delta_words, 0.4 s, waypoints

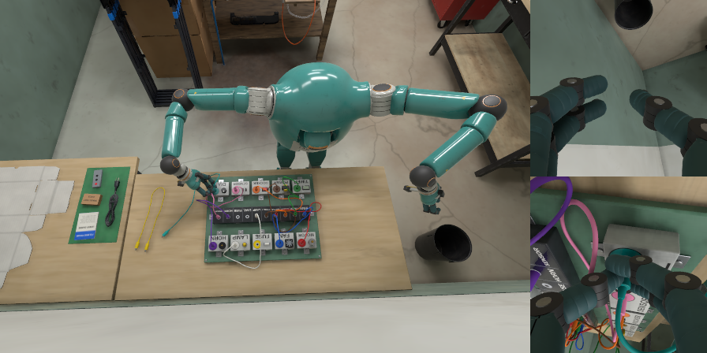R -246 1066 370, 52 85 -13, -9 21 97, 0, tips 0 -4 142, 12 -2 143, -12 15 147. L 647 933 265, 62 77 -17, 43 -15 89, 18, tips 0 18 145, 12 -17 146, -12 -18 147. Base. Camera 1951, -1 93 38, 100 1 0

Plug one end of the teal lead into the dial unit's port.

R left 1 down 10 tipaway 0t500524483i500484490m500470485 L left 1 near 1 open 1t500500500i500500500m500500500 B500500500
